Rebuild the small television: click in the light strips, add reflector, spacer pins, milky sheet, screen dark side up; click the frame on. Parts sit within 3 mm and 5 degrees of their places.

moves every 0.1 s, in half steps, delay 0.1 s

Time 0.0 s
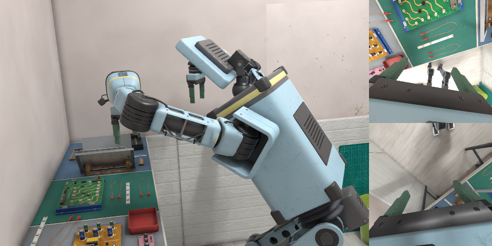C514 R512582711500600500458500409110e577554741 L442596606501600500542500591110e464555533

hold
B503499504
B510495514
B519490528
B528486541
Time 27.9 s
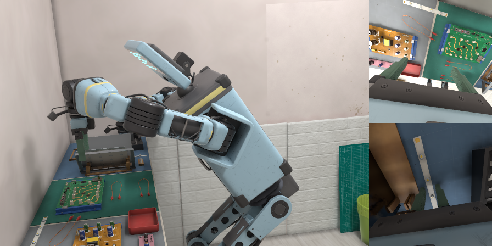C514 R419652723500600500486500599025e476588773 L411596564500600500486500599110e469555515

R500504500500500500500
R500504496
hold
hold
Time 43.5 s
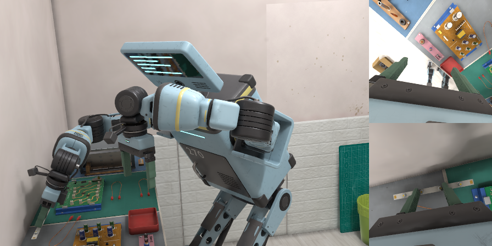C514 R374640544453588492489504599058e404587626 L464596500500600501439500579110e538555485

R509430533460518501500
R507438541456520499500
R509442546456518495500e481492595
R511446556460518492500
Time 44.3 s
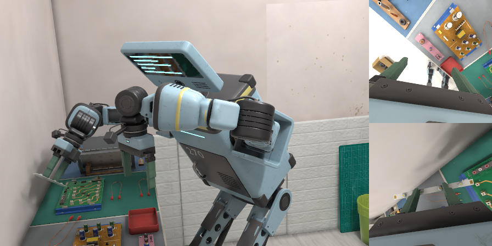C514 R380613565451575455517559579058e397584666 L464596500500600501439500579110e538555485

R520466592470514479500
R521472594474514476500e539498623
R521474599476512475500e552492622
R523478600481512475500
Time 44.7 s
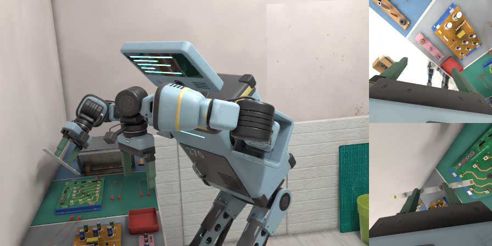C514 R385605586456569443535572560058e403585692 L464596500500600501439500579110e538555485

R522482602483512474500
R522486602486512473500
R522488602491512473500
R522492603492512474500
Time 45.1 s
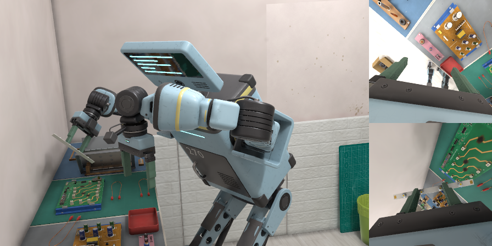C514 R390601608463568437554571546058e419584717 L464596500500600501439500579110e538555485

R522492603495512473500
R521494605497512474500e595506561
R521498605500512473500e591512550
R523500606500514471500e587512540
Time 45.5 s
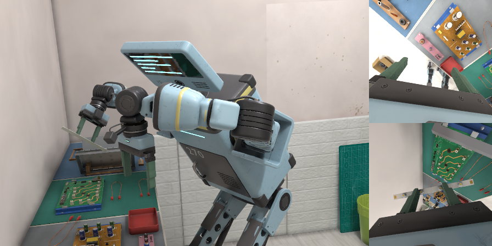C514 R395599631471572437570561537058e441583733 L464596500500600501439500579110e538555485

R523502606504514473500e584510533
R522504608507516472500e575510525
R522506608507516472500
R522506608509518471500
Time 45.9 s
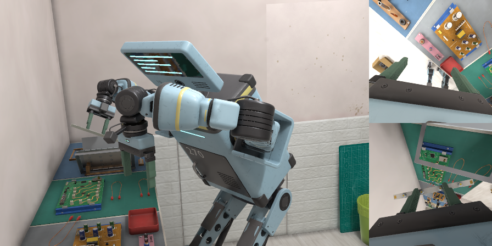C514 R401599654480578440585544528058e460586741 L464596500500600501439500579110e538555485

R521508610511520472500e557496510
R521510610514520471500e550490506
R520512603515518474500e539488503
R512508563510512483500e520490501
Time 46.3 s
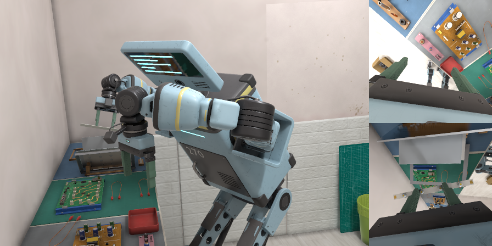C514 R406601678489585448596524517058e473585743 L464596500500600501439500579110e538555485

R502504523
hold
hold
hold
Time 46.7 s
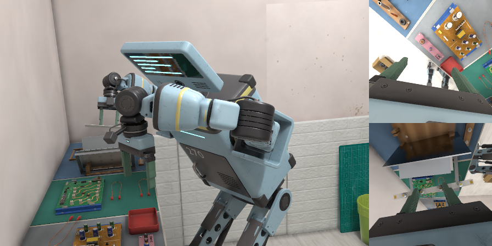C514 R408602686492587452598516513058e476584743 L464596500500600501439500579110e538555485

hold
R510506545506510487500
R519512591513522477500
R523516609517526473500e536476499
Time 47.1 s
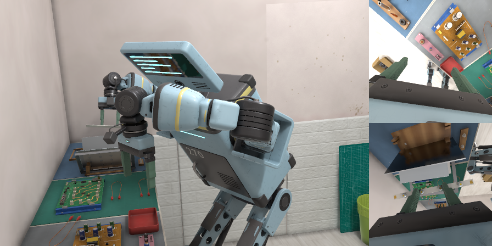C514 R409603693496589455599509508058e478583743 L464596500500600501439500579110e538555485

R523518609520528472500e523478498
R521520605522530473500
R522520603524530474500
R521520599524532474500e515450492
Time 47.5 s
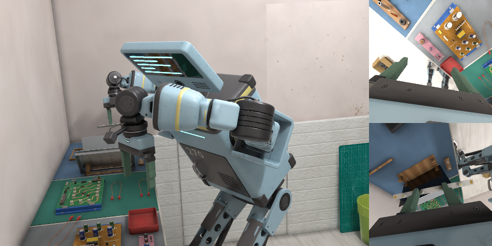C514 R415607716506595468598489486058e484577743 L464596500500600501439500579110e538555485

R520520594523532475500e510442489
R519522591524534478500e498452490
R520524589526534479500e495468493
R517522581526534479500e489478495
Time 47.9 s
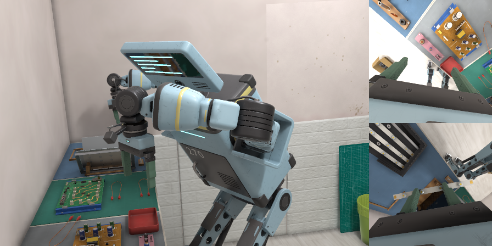C514 R419611737518597481588476459058e486566741 L464596500500600501439500579110e538555485

R516522574525534481500e483478494
R513524570526534483500e478462490
R514524569526536483500e475462488
R513524566526536483500
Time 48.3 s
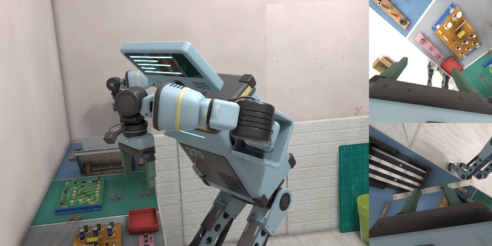C514 R423616753529596493570474433058e483560739 L464596500500600501439500579110e538555485

R511526561527536486500
R511528556526536488500
R510528553525536490500
R507534554527536491500
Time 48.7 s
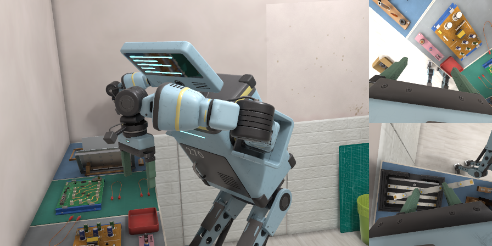C514 R426622766538592502545483412058e476557738 L464596500500600501439500579110e538555485

R507542554527534491500
R506550547521530492500e466528506
R503552539518524495500e471532506
R502550523510512498500e478526505
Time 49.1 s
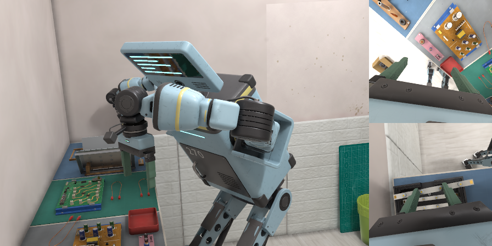C514 R427632777545589507521497402058e468561738 L464596500500600501439500579110e538555485

R501542507504504500500e488516503
R500522500e496510503
hold
R500500500
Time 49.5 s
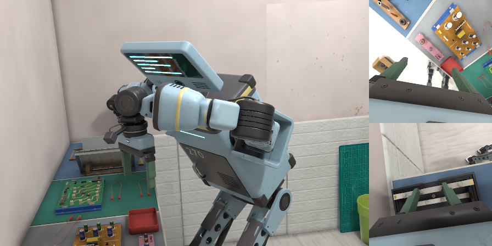C514 R427639779546588508517500402058e465565739 L464596500500600501439500579110e538555485

hold
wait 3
R496510500506500501500
R491520500512500503500
R491522500509498504500
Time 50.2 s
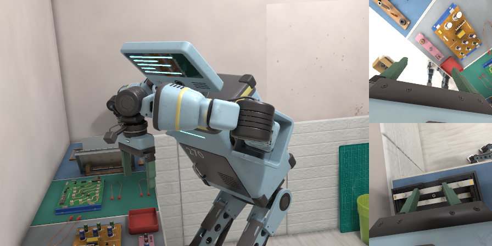C514 R427641779546588511517504402058e465565739 L464596500500600501439500579110e538555485

R496516498
R502510496502500501500
R502504496500500500500
R502502496496500500500
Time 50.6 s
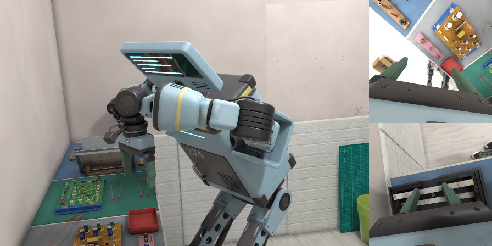C514 R426644779544589514518507402058e465565739 L464596500500600501439500579110e538555485

R499506497492500498500
R498510499490500497500
R500512500492500498500
R500514500
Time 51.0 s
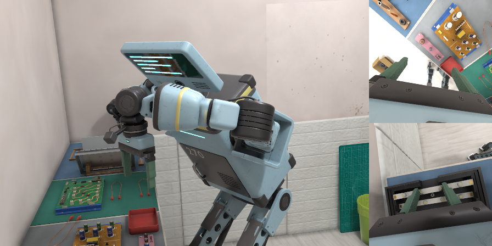C514 R426645779545589509518501402055e464567739 L464596500500600501439500579110e538555485

R500516500
R500512500
hold
hold
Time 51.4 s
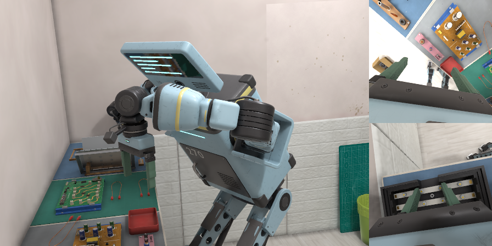C514 R426648779545589509518500402054e463568739 L464596500500600501439500579110e538555485

R500500500500500500513
hold
hold
hold
R500498500499500502500
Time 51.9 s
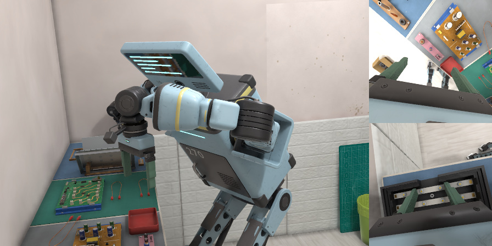C514 R426648779545589509518500402067e463568739 L464596500500600501439500579110e538555485

R500496500498500508500
R500496500497500516500
R500500500495500524500
R498504499493500532500
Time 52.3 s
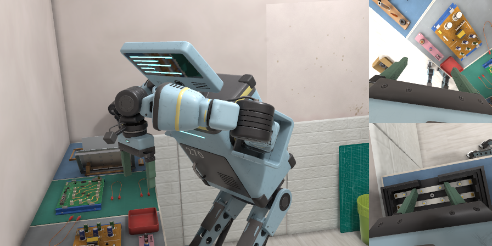C514 R426647779540592507518500402067e466567740 L464596500500600501439500579110e538555485

R498506499494502537500
R498504499494502537500e573512506
R498504499493500532500
R497502501495500524500
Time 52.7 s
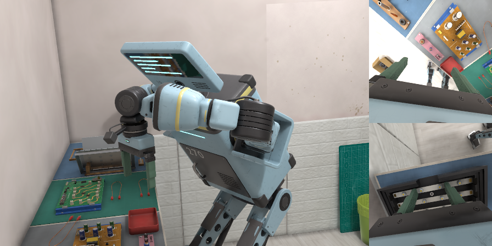C514 R426648778515599503517500401067e481568741 L464596500500600501439500579110e538555485

R497502501497500516500
R498506499497500512500
R500516500
R500522500
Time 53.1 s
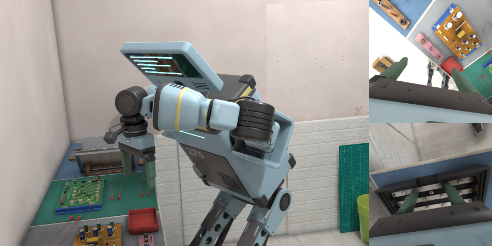C514 R425649778500600500517500402067e488570741 L464596500500600501439500579110e538555485

R500526500
R500532500
hold
R500532500
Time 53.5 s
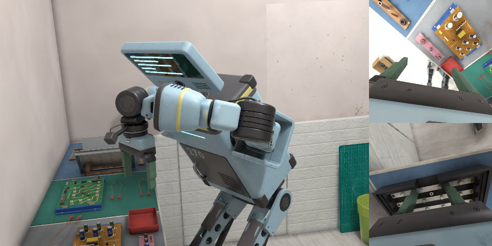C514 R425650778499600500517500401067e488571741 L464596500500600501439499579110e538555485

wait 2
R500510500
R500482500e505492498
R495448502502498496500e500478496
R488420503503496490500e478464494
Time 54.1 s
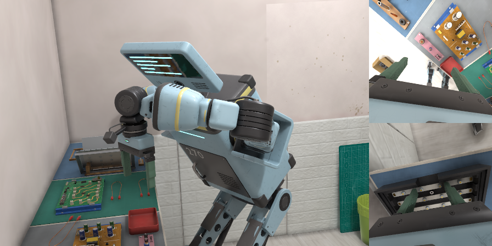C514 R425648779500600499517499402067e488570741 L464596501500600500439500579110e538555485

R472424498503492479500e444462493
R460442490504486469500e418468492
R461450470501480465500e417472489
R469448450498476468500e434474486
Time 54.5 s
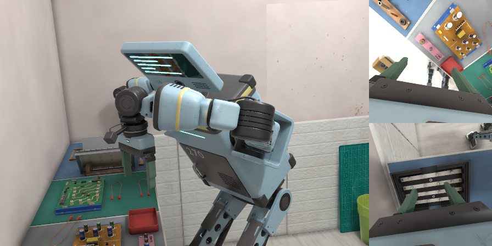C514 R419632777517598502525498403067e478563740 L464596500500600500439500579110e538555485

R475448431493470477500e460474486
R480450417492466485500e484474488
R485452411490466493500e504476491
R489456406487466498500e516480494
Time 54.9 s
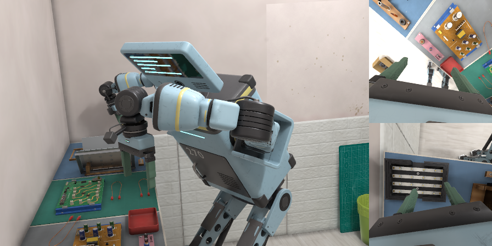C514 R413621761532595504546488412067e468557737 L464596500500600501439500579110e538555485

R495460404488464503500e521482497
R497462403488464506500e525488499
R502464403488464507500
R505466401487464509500
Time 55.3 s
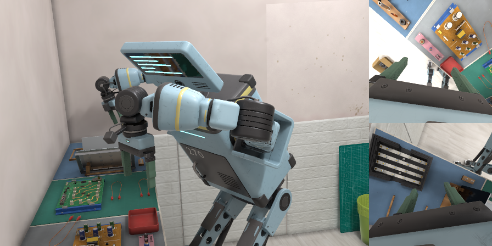C514 R412611737527596505571483432067e474552736 L464596500500600501439500579110e538555485

R507466401488466512500
R510466401489466513500e523502502
R514468400491466514500e518508504
R518470402491466514500e514506502
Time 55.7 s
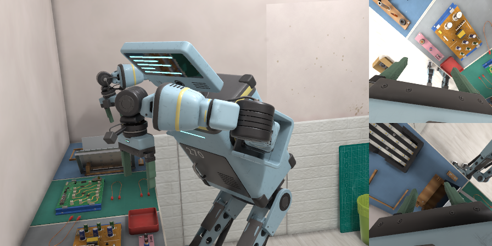C514 R414604718519598504586486452067e478551735 L464596500500600501439500579110e538555485

R522470402489468513500e510506503
R524470403491468514500e505504503
R526472408491468514500e501506503
R529476416491470514500e496508503
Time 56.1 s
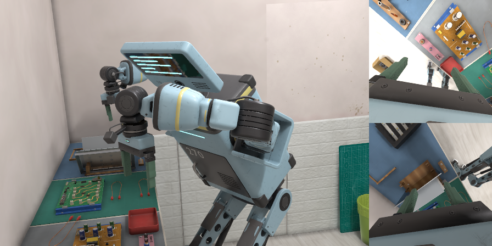C514 R419597697507600503597494476067e480552736 L464596500500600501439500579110e538555485

R524482436495478511500e495506502
R516488457497486507500
R507494477496492503500
hold
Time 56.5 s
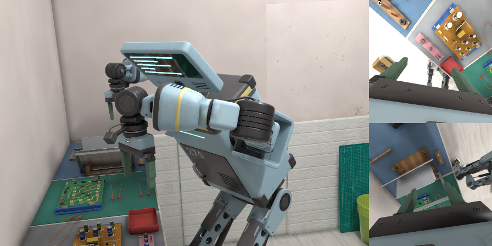C514 R423594685500600501600500491067e479553736 L464596500500600501439500579110e538555485

hold
hold
hold
B499499497
B498498492
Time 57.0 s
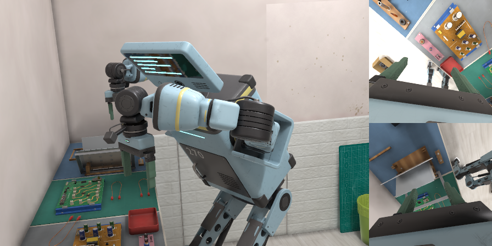C514 R423594685500600500600500491067e479553736 L464596500500600501439500579110e538555485

B497497486
B496495480
B494493473
B493492468
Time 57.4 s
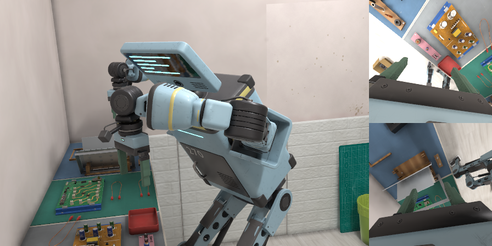C514 R426594691500600500599500487067e483553740 L459596505500600501442500582110e533555487

B491491463
B490490458
B489488452
B488487447
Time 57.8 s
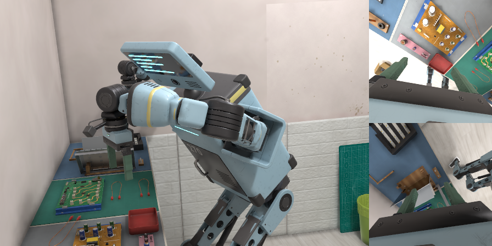C514 R435594708500600500597500476067e497553751 L447596519500600501452500587110e519555494

B487486443
B486486439
B485485435
B484484431
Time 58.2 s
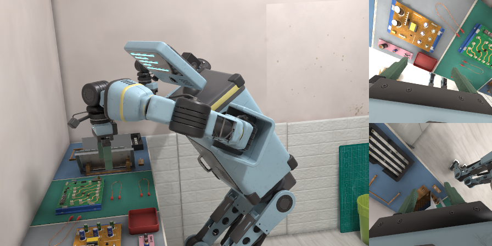C514 R452594732500600500592500460067e521553763 L432596544501600500467500595110e498555507

B483483428
B482482425
B482481423
B481481420
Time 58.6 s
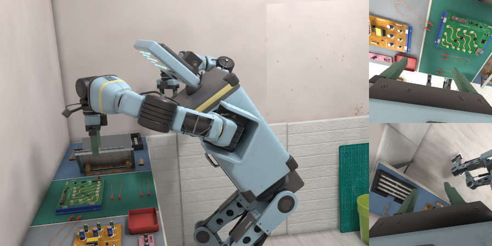C514 R480594758500600500581500441067e554553773 L419596579501600500489500599110e475555528

B481481418
B481481417
B480480417
B480480416
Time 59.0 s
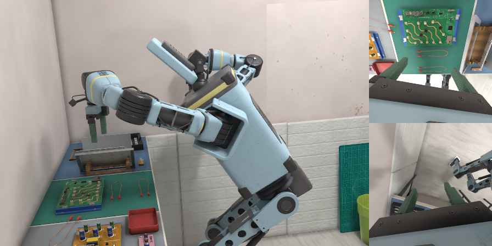C514 R518594779500600500563500423067e593553775 L414596621501600500514500599110e455555558

B480480416
B480481416
B480481417
B481481418
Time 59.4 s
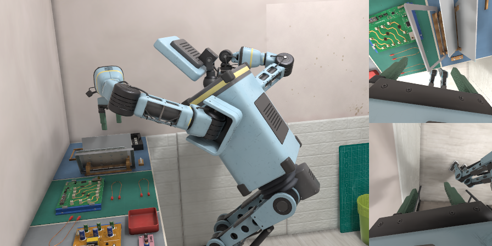C514 R561594791500600500542500409067e633553767 L420596664501600500539500592110e444555592

B481481419
B481481421
B482482424
B483483427
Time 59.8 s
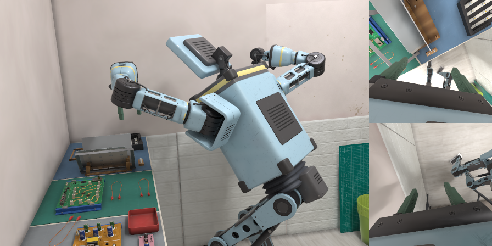C514 R609594790500600500515500401067e675553745 L438596707501600500563500578110e442555635

B484484430
B485484434
B486485438
B486486442
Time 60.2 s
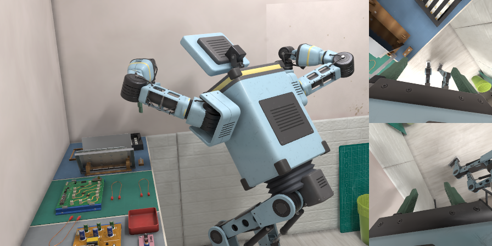C514 R640594782500600500496500400067e694553729 L457596733501600500576500565110e446555658

B487487446
B489488450
B490489455
B491490461
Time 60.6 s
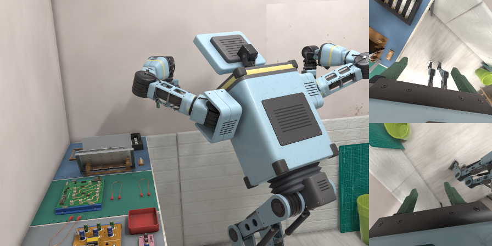C514 R666594770500600500479500402067e710553709 L478596752500600500586500551110e454555680

B493492467
B494493472
B495495477
B496496483
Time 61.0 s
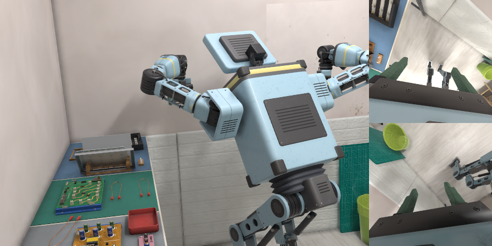C514 R682594760500600500469500405067e719553695 L493596762500600500591500542110e462555693

B498497490
B499499496
hold
hold
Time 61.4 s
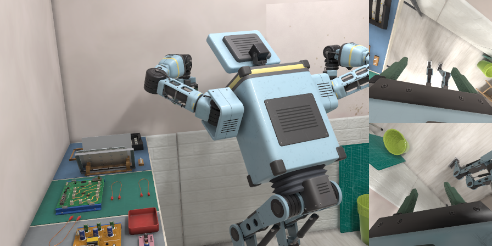C514 R687594757500600500466500406067e722553690 L498596766500600500592500538110e464555697

hold
hold
L484506479504496497500
L463510456508490493497
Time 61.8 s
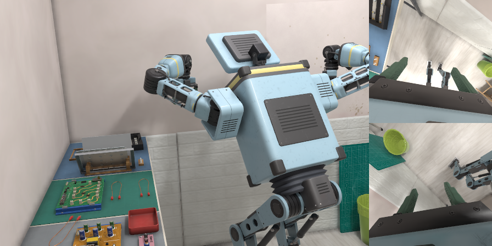C514 R687594757500600500466500406067e722553690 L497596765501600500592499539110e462556695

L446514437512484488500
L440516427514478485488
L436516425515474483500
L434516424515472483490e469546374
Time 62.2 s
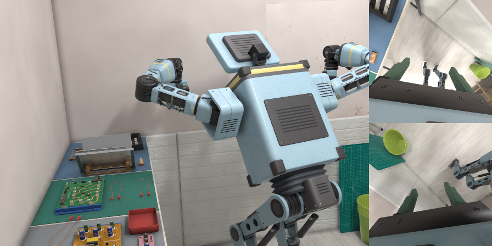C514 R687594757500600500466500406067e722553690 L487599753508599509587489549097e454562679

L432516425514472485500
L430514424513474486491
L427516425511474487500
L427516425510472489491
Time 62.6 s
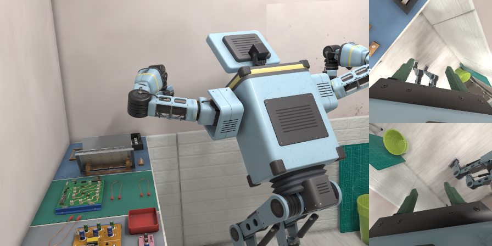C514 R687594757500600500466500406067e722553690 L472602737517596522573473563078e449573652

L427516425509472491500
L426514427508472493491
L424514426508470493500
L424516426510470494490
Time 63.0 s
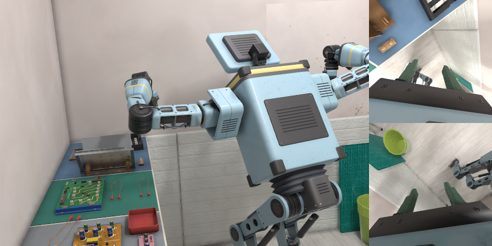C514 R687594757500600500466500406067e722553690 L456605720518593533555463575060e453584631

L424516428510472494500
L424516428509472495490
L424518428507472495500
L424518428507472495490
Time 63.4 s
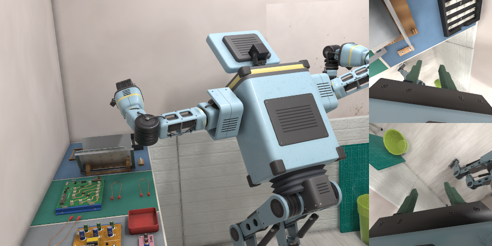C514 R687594757500600500466500406067e722553690 L439608704514589544536454582040e460592616

L421518429508470497500
L421520429508470497493
L421520429508470497500
L420522431510470498500e518516482
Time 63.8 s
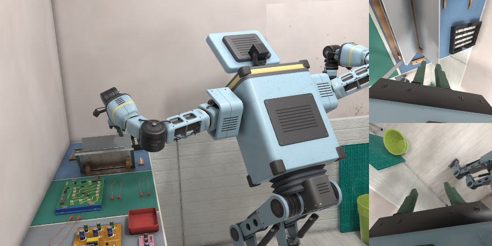C514 R687594757500600500466500406067e722553690 L421612689506586551515448584023e466595608

L423524434510470498500e512516488
L427524439508470497500e508510493
L442520455505478498500e504504497
L461516470504486500500e500504500
